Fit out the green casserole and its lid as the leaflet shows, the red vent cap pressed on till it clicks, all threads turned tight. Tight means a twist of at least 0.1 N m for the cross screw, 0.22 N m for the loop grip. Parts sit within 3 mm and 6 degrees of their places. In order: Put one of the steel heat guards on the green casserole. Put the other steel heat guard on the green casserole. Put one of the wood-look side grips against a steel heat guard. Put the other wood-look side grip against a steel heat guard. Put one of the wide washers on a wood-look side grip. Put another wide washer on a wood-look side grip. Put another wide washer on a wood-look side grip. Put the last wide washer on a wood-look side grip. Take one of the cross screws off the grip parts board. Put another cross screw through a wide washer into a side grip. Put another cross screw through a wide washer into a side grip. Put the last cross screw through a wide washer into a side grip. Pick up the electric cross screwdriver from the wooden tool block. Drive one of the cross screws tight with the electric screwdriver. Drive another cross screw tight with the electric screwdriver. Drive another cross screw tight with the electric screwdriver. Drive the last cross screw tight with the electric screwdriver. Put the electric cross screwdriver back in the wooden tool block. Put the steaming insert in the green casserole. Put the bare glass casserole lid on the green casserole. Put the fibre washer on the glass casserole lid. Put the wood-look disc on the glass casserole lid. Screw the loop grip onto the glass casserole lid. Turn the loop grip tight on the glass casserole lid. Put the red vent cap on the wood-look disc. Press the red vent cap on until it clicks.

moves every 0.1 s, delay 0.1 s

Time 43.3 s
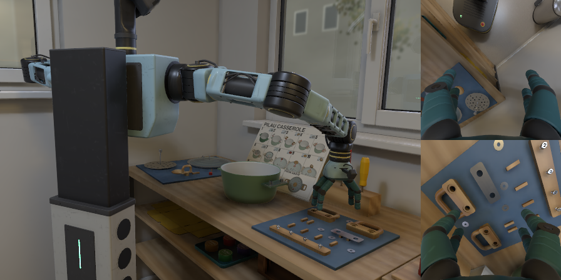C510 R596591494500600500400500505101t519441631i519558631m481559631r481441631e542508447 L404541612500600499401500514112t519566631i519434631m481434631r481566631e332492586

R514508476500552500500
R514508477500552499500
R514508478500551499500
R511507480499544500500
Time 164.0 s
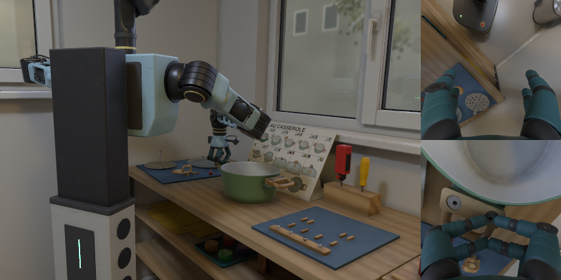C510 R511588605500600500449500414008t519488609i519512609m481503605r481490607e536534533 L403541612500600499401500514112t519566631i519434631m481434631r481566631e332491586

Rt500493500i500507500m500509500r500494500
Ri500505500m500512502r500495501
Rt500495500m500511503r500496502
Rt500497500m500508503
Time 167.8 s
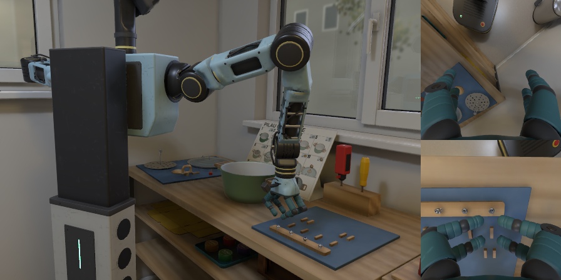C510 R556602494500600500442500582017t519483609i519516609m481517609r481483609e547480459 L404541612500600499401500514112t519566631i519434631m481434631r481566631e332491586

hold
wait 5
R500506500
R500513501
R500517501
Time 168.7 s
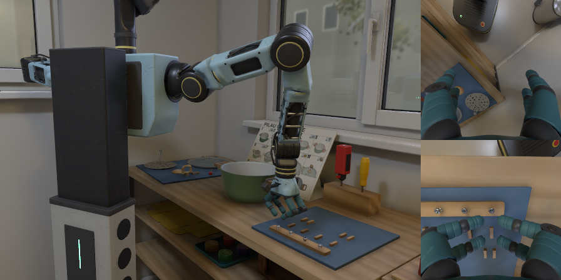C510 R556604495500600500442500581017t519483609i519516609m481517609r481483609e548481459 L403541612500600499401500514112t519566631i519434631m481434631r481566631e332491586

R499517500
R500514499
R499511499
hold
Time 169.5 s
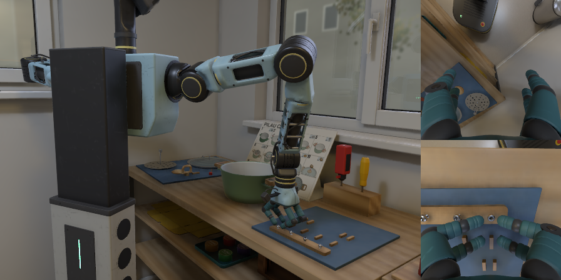C510 R556610495500600500442500581016t519484609i519516609m481516609r481484609e550487460 L404541612500600499401500514112t519566631i519434631m481434631r481566631e332491586

Rt500505500m500495500r500505500
Rt500505500i500495500m500495500r500505500
Rt500505500i500495500m500495500r500505500
Rt500505500i500495500m500495500r500505500
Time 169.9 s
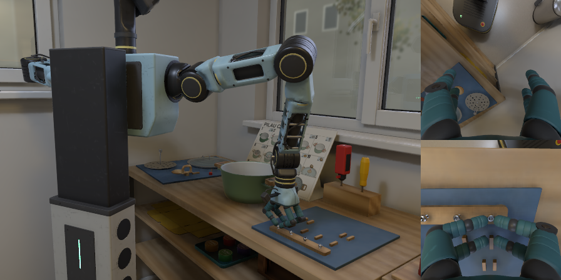C510 R556610495500600500442500581004t519490609i519510609m481510609r481490609e550487460 L404541612500600499401500514112t519566631i519434631m481434631r481566631e332491586

Rt500499500i500501500m500495500r500505500
Rt500500499i500499500m500499500r500501500
Rt500502499i500497498m500498498r500502498
hold
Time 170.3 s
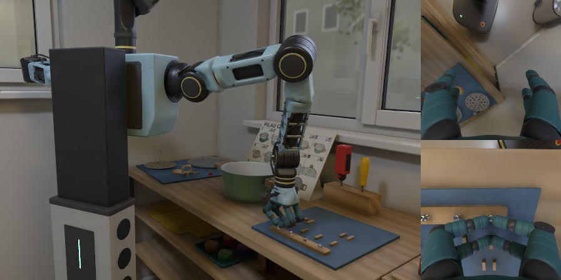C510 R556610495500600500442500581002t519491608i519509609m481507609r481493609e550487460 L403541612500600499401500514112t519566631i519434631m481434631r481566631e332491586

Ri500497499
hold
hold
R500495500
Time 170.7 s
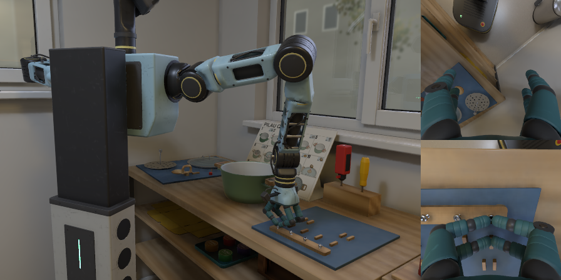C510 R556609495500600500442500581001t519492609i519509609m481507608r481493608e550486460 L403541612500600499401500514112t519566631i519434631m481434631r481566631e332491586

R500488500
R500477504500498500500
R499468509500495500500
R495464520500493500500
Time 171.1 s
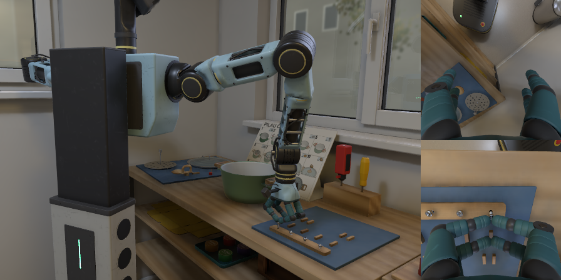C510 R556604496500600500441500580001t519492609i519509609m481507608r481493608e548482459 L404541612500600499401500514112t519566631i519434631m481434631r481566631e332491586

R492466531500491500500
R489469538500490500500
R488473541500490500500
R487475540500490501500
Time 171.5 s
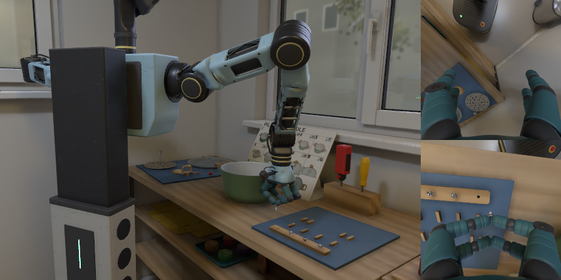C510 R553593507501600500433501574001t519492609i519509609m481507608r481493608e547479459 L404541612500600499401500514112t519566631i519434631m481434631r481566631e332491586

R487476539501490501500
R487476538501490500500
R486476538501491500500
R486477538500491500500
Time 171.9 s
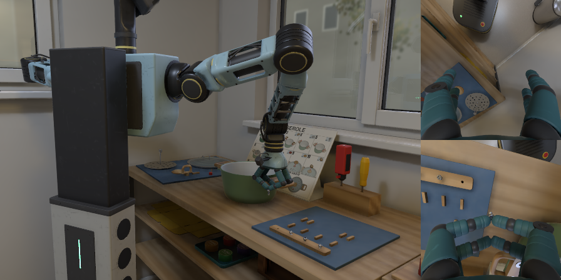C510 R550586519500600500425500566000t519493609i519508609m481507608r481493608e549482460 L404541612500600499401500514112t519566631i519434631m481434631r481566631e332491586

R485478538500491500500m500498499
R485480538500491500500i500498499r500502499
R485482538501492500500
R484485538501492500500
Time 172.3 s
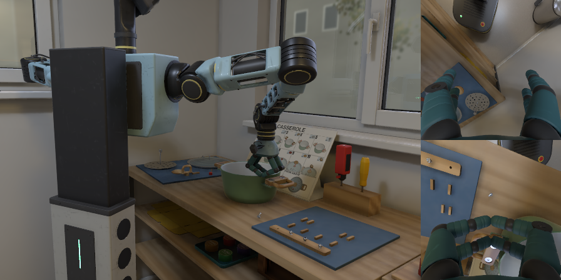C510 R545579532500600500419500559000t519493608i519507608m481507608r481494608e553491463 L404541612500600499401500514112t519566631i519434631m481434631r481566631e332491586

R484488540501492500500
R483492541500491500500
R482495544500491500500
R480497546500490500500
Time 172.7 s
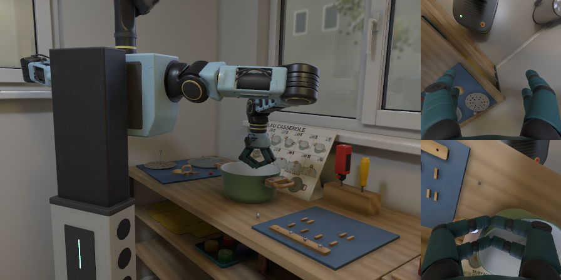C510 R540576545500600500414500550000t519493608i519507608m481507608r481494608e556507472 L404541612500600499401500514112t519566631i519434631m481434631r481566631e332491586

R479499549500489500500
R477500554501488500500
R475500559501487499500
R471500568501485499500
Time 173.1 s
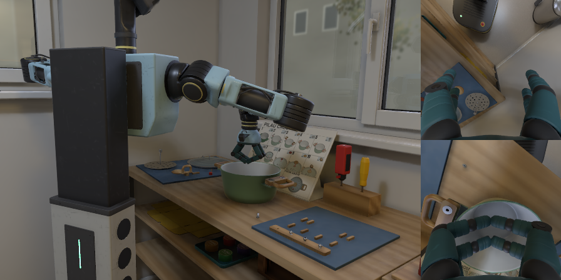C510 R534576562499600500408499539000t519493608i519507608m481507608r481494608e555525489 L404541612500600499401500514112t519566631i519434631m481434631r481566631e332491586

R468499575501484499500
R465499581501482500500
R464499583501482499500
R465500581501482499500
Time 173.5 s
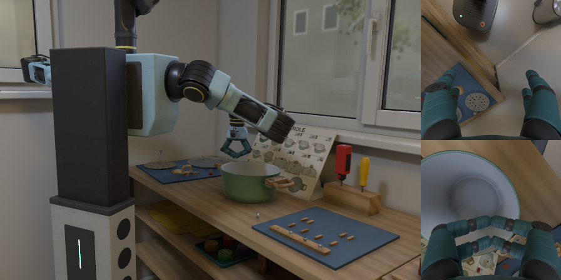C510 R524576587499600499402499522000t519493608i519507608m481507608r481494608e547534516 L403541612500600499401500514112t519566631i519434631m481434631r481566631e332491586

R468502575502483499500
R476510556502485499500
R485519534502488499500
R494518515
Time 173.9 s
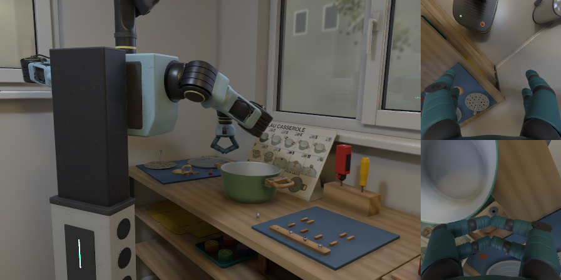C510 R515578608500600498400500504000t519493608i519507608m481507608r481494608e536532535 L403542612500600499401500514112t519566631i519434631m481434631r481566631e332491586

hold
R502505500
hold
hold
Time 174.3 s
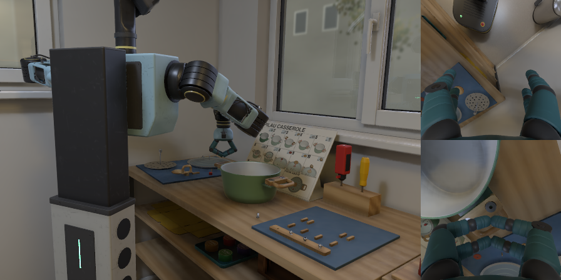C510 R515581609500600500400500502000t519493608i519507608m481507608r481494608e535532536 L403541612500600499401500514112t519566631i519434631m481434631r481566631e332491586

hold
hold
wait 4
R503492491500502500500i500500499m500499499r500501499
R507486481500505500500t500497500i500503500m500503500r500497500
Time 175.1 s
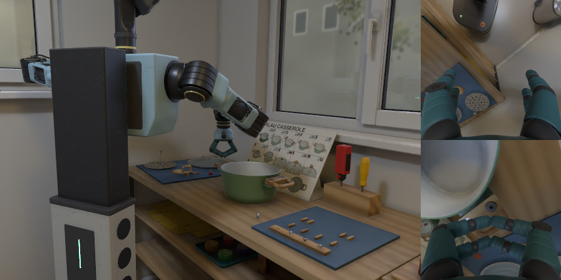C510 R515581609500600500400500502000t519493608i519507608m481507608r481494608e535533535 L403541612500600499401500514112t519566631i519434631m481434631r481566631e332491586

R516487460500510500500t500492501i500508501m500508501r500492501
R525492440500514500500t500490501i500509501m500510501r500490501
R532497425500516500500
R535499417499517501500
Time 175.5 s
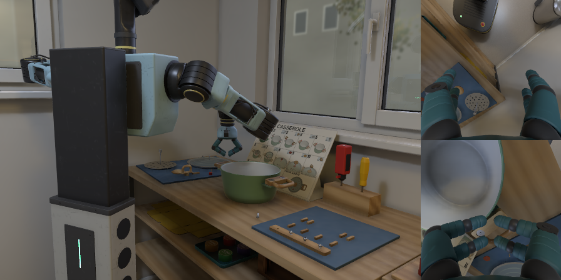C510 R521578594500600501401500515014t519484609i519515609m481515609r481485609e545534521 L403542612500600499401500514112t519566631i519434631m481434631r481566631e332491586

R536500415499517501500
R535500415499517501500
R534500415498517500500
R534499415498517500500
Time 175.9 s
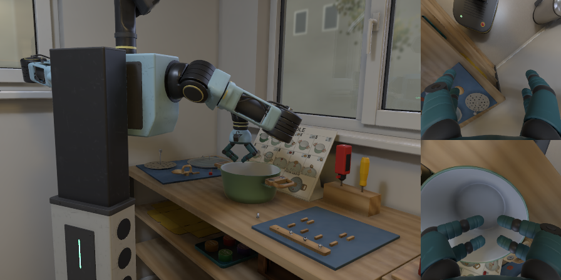C510 R532578567500600502406499533017t519483609i519516609m481517609r481483609e554528493 L403541612500600499401500514112t519566631i519434631m481434631r481566631e332491586

R534499415498517500500
R534499415498517500500
R534502415499517500500e486393438
R533505416499517501500e474399452
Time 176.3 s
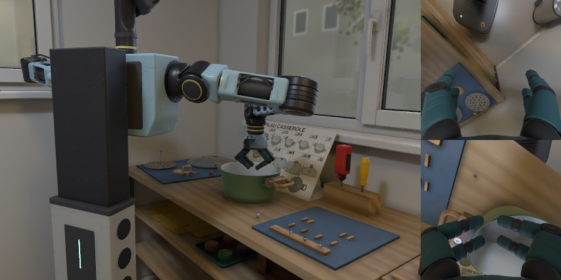C510 R543579540501600501413500550018t519483609i519517609m481517609r481483609e555501468 L404541612500600499401500514112t519566631i519434631m481434631r481566631e332491586

R533514417499517501500
R532522419499517501500
R531531421499517500500
R529535422500517500500
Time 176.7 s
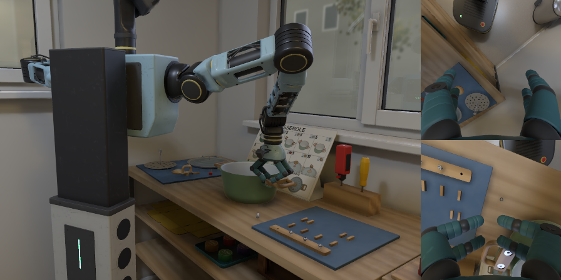C510 R553585515500600500424499565018t519483609i519517609m481517609r481483609e546478459 L403541612500600499401500514112t519566631i519434631m481434631r481566631e332491586

R528538423500517499500
R525538426500517499500
R520534438499514499500
R515529453499511499500
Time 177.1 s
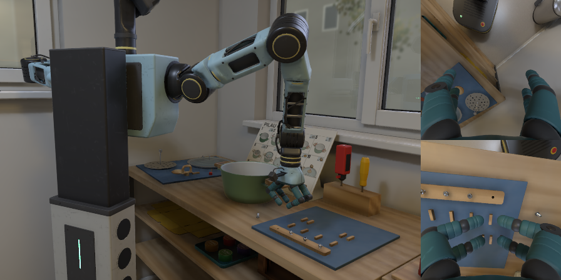C510 R561597491500600501438499578018t519483609i519517609m481517609r481483609e544475458 L404541612500600499401500514112t519566631i519434631m481434631r481566631e332491586

R509518472499507499500
R504510486
hold
hold
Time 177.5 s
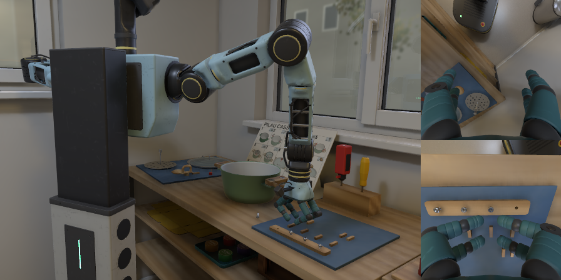C510 R563602484500600500442500582018t519483609i519517609m481517609r481483609e546478458 L404541612500600499401500514112t519566631i519434631m481434631r481566631e332491586

hold
hold
hold
R498499500
hold
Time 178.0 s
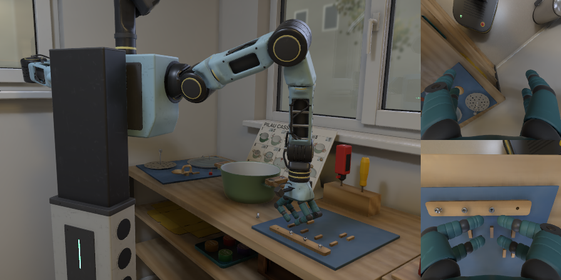C510 R563602484500600500442500582018t519483609i519517609m481517609r481483609e546478458 L404541612500600499401500514112t519566631i519434631m481434631r481566631e332491586

hold
R499500500
hold
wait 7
R499506500
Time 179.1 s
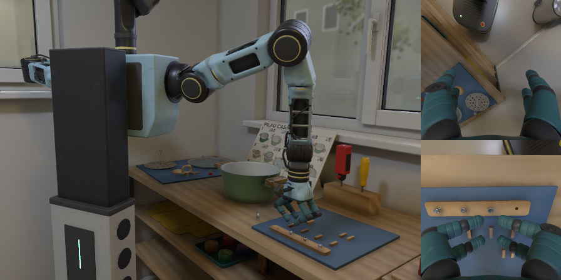C510 R563602485500600500442500582018t519483609i519517609m481517609r481483609e546478458 L404541612500600499401500514112t519566631i519434631m481434631r481566631e332491586

R499512500
R499516500
R499516500
R500514500
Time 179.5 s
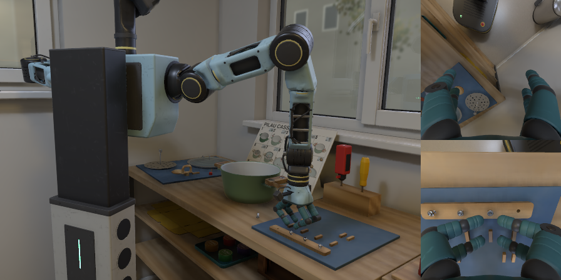C510 R563607485500600500442500582018t519483609i519517609m481517609r481483609e548481459 L404541612500600499401500514112t519566631i519434631m481434631r481566631e332491586

R500511499
R499507499500499500500
hold
hold
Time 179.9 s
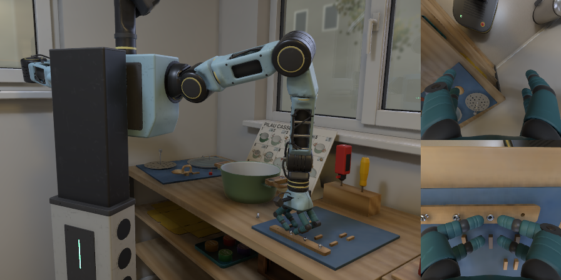C510 R563610485500600500442500581018t519483609i519517609m481517609r481483609e549484459 L404541612500600499401500514112t519566631i519434631m481434631r481566631e332491586

R499499500500500500500t500505500i500495500m500495500r500505500
hold
Rt500505500i500495500m500495500r500505500
R500500499t500505500i500495500m500495500r500505500
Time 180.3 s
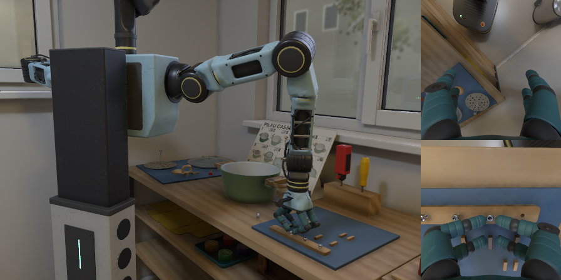C510 R563610485500600500442500581009t519487609i519512609m481513609r481487609e549484459 L404541612500600499401500514112t519566631i519434631m481434631r481566631e332491586

Rt500505500i500495500m500495500r500505500
Rt500505500i500495500m500495500r500505500
Rt500500499i500500499m500495500r500505500
Rt500501499i500499499m500499499r500501499
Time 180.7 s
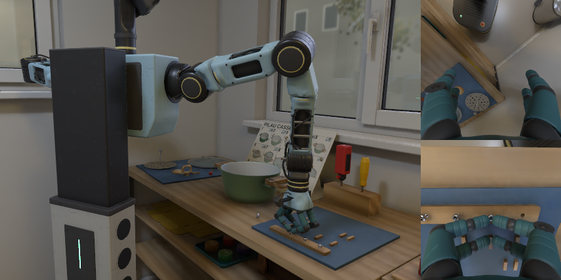C510 R563609485500600500442500581002t519491610i519509610m481508609r481493609e549484459 L403541612500600499401500514112t519566631i519434631m481434631r481566631e332491586

Rt500502498i500497498m500499498r500501498
hold
hold
Rm500499499r500501499
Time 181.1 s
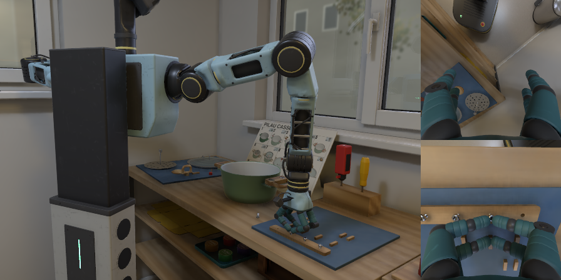C510 R563610485500600500442500581001t519492608i519509609m481507608r481493608e549484459 L404541612500600499401500514112t519566631i519434631m481434631r481566631e332491586

Rt500501500
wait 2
R499494499
R499488500
R500479502500498500500
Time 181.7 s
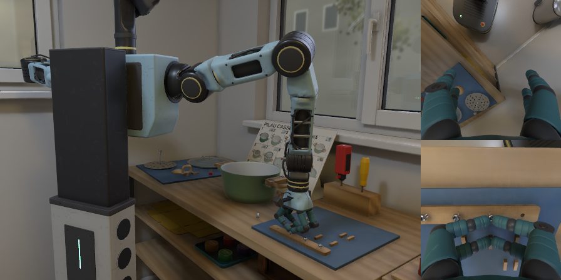C510 R563609485500600500442500581001t519492609i519509609m481507608r481493608e548483459 L404541612500600499401500514112t519566631i519434631m481434631r481566631e332491586

R500472506500497500500
R501467518500494500500
R502464531501492500500
R503465541500490500500
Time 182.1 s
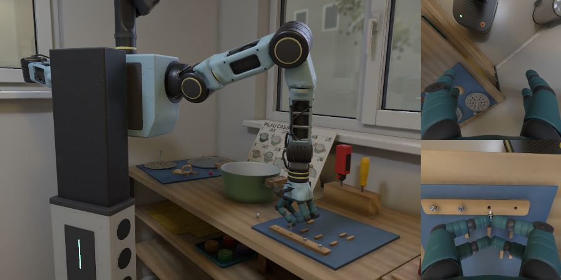C510 R563600488500600500439500579001t519492609i519509609m481507608r481493608e545476458 L404541612500600499401500514112t519566631i519434631m481434631r481566631e332491586

R504466547500490500500
R504467550500489500500
R504467551501489500500
R504467552501489501500
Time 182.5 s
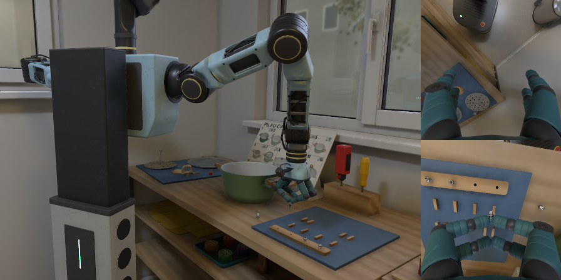C510 R565589503501600500430501572001t519492609i519509609m481507608r481493608e545476458 L404541612500600499401500514112t519566631i519434631m481434631r481566631e332491586

R504468553501489501500e510519503
R503473555500489500500
R500480557500489500500
R491486555500490500500
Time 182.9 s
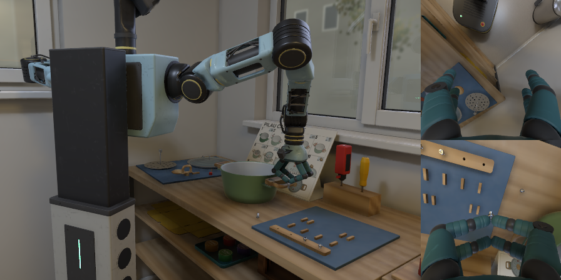C510 R566580520500600500422500562001t519492609i519509609m481507608r481493608e549483460 L403541612500600499401500514112t519566631i519434631m481434631r481566631e332491586

R481490553501490500500
R473492550501490500500
R469494548501490500500
R467496548501490500500
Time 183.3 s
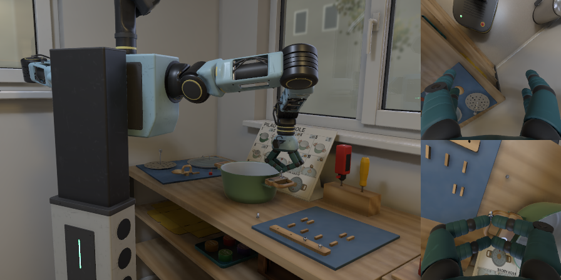C510 R561576537500600500415500553001t519492609i519509609m481507608r481493608e555497467 L404541612500600499401500514112t519566631i519434631m481434631r481566631e332491586

R467498549501490500500
R465499552501490499500
R463500554500489499500
R461499557500488499500
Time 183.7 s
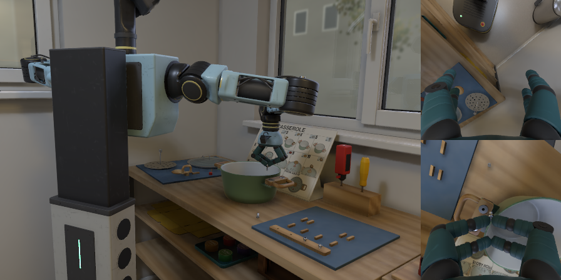C510 R551576554500600500410500543001t519492609i519509609m481507608r481493608e557518480 L404541612500600499401500514112t519566631i519434631m481434631r481566631e332491586

R459499559500487500500
R459499560501487500500e485533568
R458499561501487500500
R458499560501487499500
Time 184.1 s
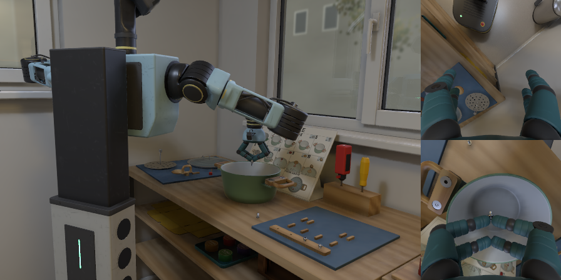C510 R539576573499600499405500530001t519492609i519509609m481507608r481493608e553531501 L404541612500600499401500514112t519566631i519434631m481434631r481566631e332491586

R458499560501487499500
R458500560501487500500
R459500560501487500500
R462501557501488500500
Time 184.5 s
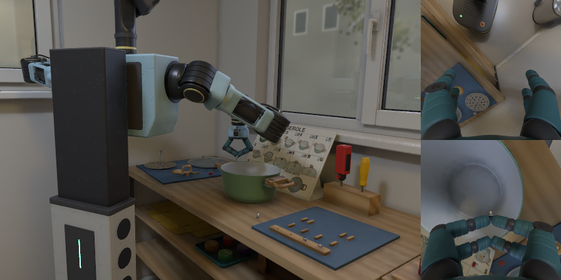C510 R526576593500600499401500516001t519492609i519509609m481507608r481493608e544534523 L403541612500600499401500514112t519566631i519434631m481434631r481566631e332491586

R466504550502489500500
R476512535502491500500
R486519520502493500500
R495517507i500497498
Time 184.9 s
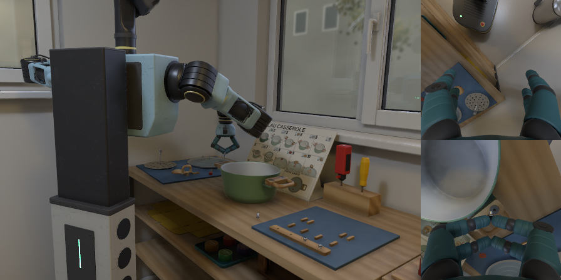C510 R515578609500600499400500504001t519492609i519509609m481507608r481493608e535533536 L403542612500600499401500514112t519566631i519434631m481434631r481566631e332491586

R500511501
hold
hold
hold
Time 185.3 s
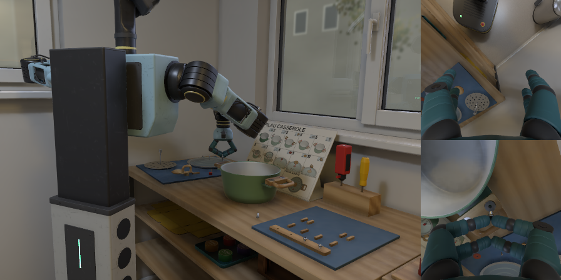C510 R515581610500600500400500502001t519492609i519509609m481507608r481493608e534533536 L403541612500600499401500514112t519566631i519434631m481434631r481566631e332491586

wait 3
R501500498
hold
R501500498
R501499498
hold
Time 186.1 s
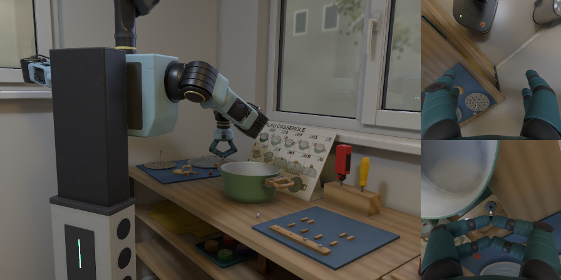C510 R515581610500600500400500502001t519492609i519509609m481507608r481493608e534533535 L403541612500600499401500514112t519566631i519434631m481434631r481566631e332491586

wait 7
R500502496
R500504494
R500505494
R500505496
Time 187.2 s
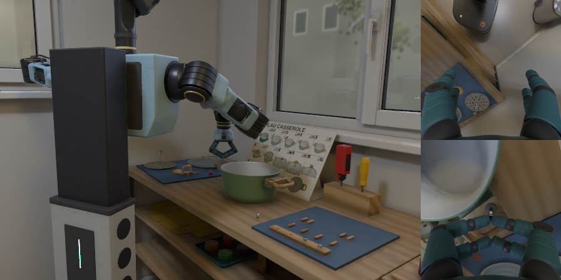C510 R515583608500600500400500502001t519492609i519509609m481507608r481493608e535534534 L403541612500600499401500514112t519566631i519434631m481434631r481566631e332491586

hold
hold
hold
hold
hold
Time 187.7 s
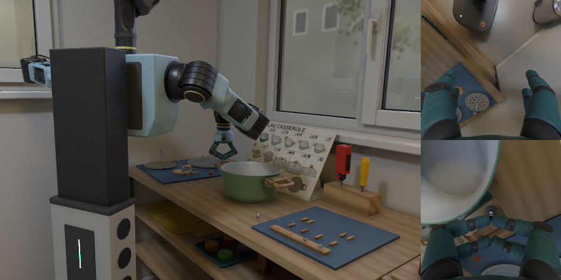C510 R515583608500600500400500502001t519492609i519509609m481507608r481493608e535534534 L403541612500600499401500514112t519566631i519434631m481434631r481566631e332491586

R500501499
R500502499
R500503499
hold
R500502499
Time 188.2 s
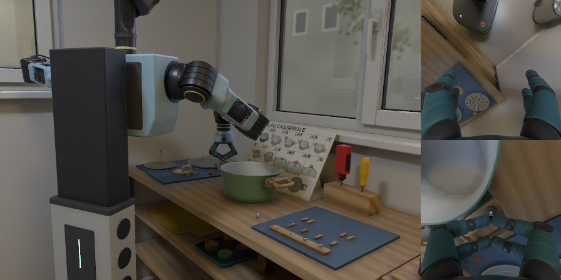C510 R515584608500600500400500502001t519492609i519509609m481507608r481493608e535535534 L403541612500600499401500514112t519566631i519434631m481434631r481566631e332491586

R500502498
hold
R500501498
hold
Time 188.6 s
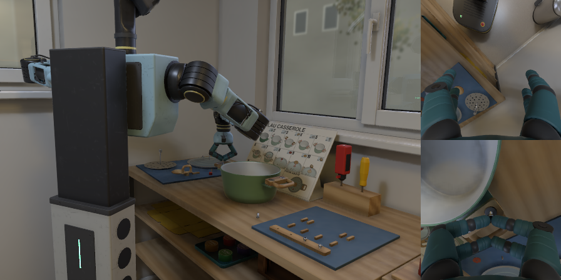C510 R515585608500600500400500502001t519492609i519509609m481507608r481493608e535535534 L403541612500600499401500514112t519566631i519434631m481434631r481566631e332491586

R500500498
R500501498
hold
R500502499
R501503499
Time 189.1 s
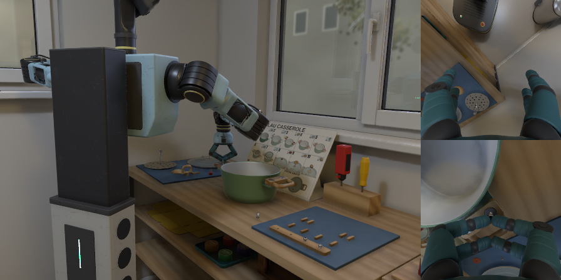C510 R515585608500600500400500502001t519492609i519508609m481507608r481493608e535535534 L403541612500600499401500514112t519566631i519434631m481434631r481566631e332491586

R500504499
R500499499
R500499499
hold
